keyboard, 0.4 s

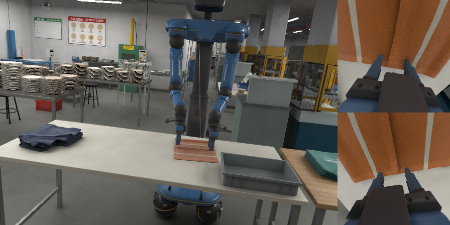R 116 640 1703, 0 100 0, -4 0 -100, 60. L 340 660 1690, 0 100 0, 5 0 100, 60. Base. Camera 687, 2 25 97, 100 -8 0

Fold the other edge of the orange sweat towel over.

R> r3 s11 L> f1 s23
